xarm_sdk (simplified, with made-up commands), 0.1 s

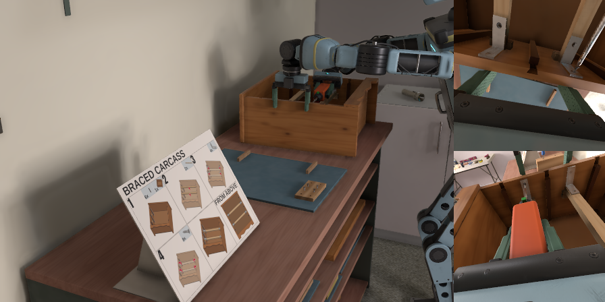R 540 -18 176, 19 90 -39, 98 -20 0, 42. L 642 159 176, 1 1 -100, -98 20 -1, 110. Base. Camera 451 2079 750, 21 -91 -36, -98 -21 -2
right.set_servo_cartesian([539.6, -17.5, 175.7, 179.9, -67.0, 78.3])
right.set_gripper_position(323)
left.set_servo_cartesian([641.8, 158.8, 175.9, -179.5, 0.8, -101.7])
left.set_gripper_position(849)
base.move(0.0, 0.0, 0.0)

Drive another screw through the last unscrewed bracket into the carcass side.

right.set_servo_cartesian([539.8, -16.1, 176.2, 179.9, -67.4, 78.2])
right.set_gripper_position(247)
left.set_servo_cartesian([641.6, 158.6, 175.9, -179.5, 0.8, -101.7])
base.move(0.0, 0.2, 0.0)
